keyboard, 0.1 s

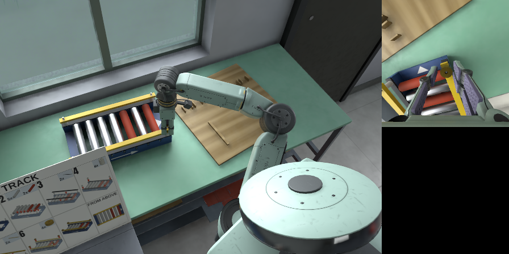R -36 980 700, 0 100 0, 6 0 -100, 35. Base. Camera 1083, 4 81 58, 100 -5 0

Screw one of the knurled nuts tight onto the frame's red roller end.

> r1 q2
